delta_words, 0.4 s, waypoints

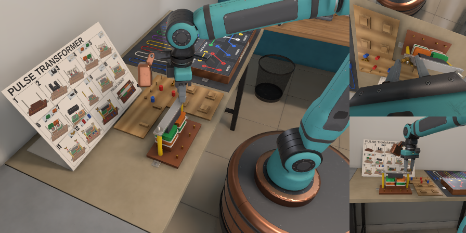R 18 593 699, 0 100 0, 8 0 -100, 38. Camera 726, 0 70 71, 100 0 0

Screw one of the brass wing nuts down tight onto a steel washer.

R right 0 close 38
